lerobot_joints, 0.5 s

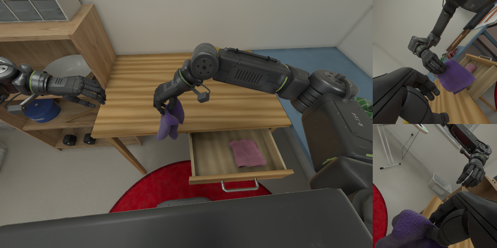R joints 76 33 -77 111 93 -58 -18, 422 32 952, 0 10 -99, -2 99 10, 3, tips 11 32 104, 18 47 106, 3 48 106, -11 41 103, -23 42 92. L joints 72 75 -74 100 -34 66 95, 451 246 982, 8 -43 -90, 5 90 -43, 31, tips 13 -18 104, 18 -61 105, 3 -61 105, -11 -61 102, -23 -63 91. Torso joints 671. Base. Head -6 57. Camera 123 -6 1332, 54 -5 -84, -10 -100 0
{"right_j1.pos": 76.0, "right_j2.pos": 33.4, "right_j3.pos": -76.7, "right_j4.pos": 111.5, "right_j5.pos": 93.0, "right_j6.pos": -57.9, "right_j7.pos": -17.6, "right_grip.pos": 3, "right_thumb_x.pos": 11.3, "right_thumb_y.pos": 32.5, "right_thumb_z.pos": 104.1, "right_index_x.pos": 17.9, "right_index_y.pos": 47.0, "right_index_z.pos": 105.8, "right_middle_x.pos": 3.3, "right_middle_y.pos": 48.3, "right_middle_z.pos": 105.9, "right_ring_x.pos": -11.2, "right_ring_y.pos": 41.3, "right_ring_z.pos": 102.8, "right_little_x.pos": -23.0, "right_little_y.pos": 41.8, "right_little_z.pos": 91.7, "left_j1.pos": 71.5, "left_j2.pos": 75.1, "left_j3.pos": -74.0, "left_j4.pos": 99.7, "left_j5.pos": -34.3, "left_j6.pos": 66.1, "left_j7.pos": 95.5, "left_grip.pos": 38, "left_thumb_x.pos": 12.7, "left_thumb_y.pos": -17.8, "left_thumb_z.pos": 104.4, "left_index_x.pos": 17.6, "left_index_y.pos": -61.0, "left_index_z.pos": 105.0, "left_middle_x.pos": 3.2, "left_middle_y.pos": -61.0, "left_middle_z.pos": 105.5, "left_ring_x.pos": -10.5, "left_ring_y.pos": -61.2, "left_ring_z.pos": 102.2, "left_little_x.pos": -23.4, "left_little_y.pos": -62.7, "left_little_z.pos": 91.5, "t1.pos": 671.2, "forward.pos": 0.0, "left.pos": 0.0, "turn_left.pos": 0.0, "pan.pos": -5.7, "tilt.pos": 57.3}

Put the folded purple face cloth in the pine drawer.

{"right_j1.pos": 73.6, "right_j2.pos": 38.3, "right_j3.pos": -77.4, "right_j4.pos": 122.9, "right_j5.pos": 86.7, "right_j6.pos": -54.7, "right_j7.pos": -9.1, "right_grip.pos": 0, "right_thumb_x.pos": 16.8, "right_thumb_y.pos": 60.2, "right_thumb_z.pos": 90.0, "right_index_x.pos": 16.4, "right_index_y.pos": 29.1, "right_index_z.pos": 97.7, "right_middle_x.pos": 3.4, "right_middle_y.pos": 38.0, "right_middle_z.pos": 101.1, "right_ring_x.pos": -10.8, "right_ring_y.pos": 39.7, "right_ring_z.pos": 102.1, "right_little_x.pos": -23.0, "right_little_y.pos": 41.7, "right_little_z.pos": 91.7, "left_j1.pos": 71.5, "left_j2.pos": 75.1, "left_j3.pos": -74.0, "left_j4.pos": 99.6, "left_j5.pos": -34.4, "left_j6.pos": 66.1, "left_j7.pos": 95.5, "left_grip.pos": 38, "left_thumb_x.pos": 12.6, "left_thumb_y.pos": -18.0, "left_thumb_z.pos": 104.4, "left_index_x.pos": 17.7, "left_index_y.pos": -60.9, "left_index_z.pos": 105.0, "left_middle_x.pos": 3.2, "left_middle_y.pos": -60.9, "left_middle_z.pos": 105.5, "left_ring_x.pos": -10.5, "left_ring_y.pos": -60.7, "left_ring_z.pos": 102.2, "left_little_x.pos": -23.4, "left_little_y.pos": -62.7, "left_little_z.pos": 91.5, "t1.pos": 671.2, "forward.pos": -0.3, "left.pos": 0.0, "turn_left.pos": 0.0, "pan.pos": -5.7, "tilt.pos": 57.2}
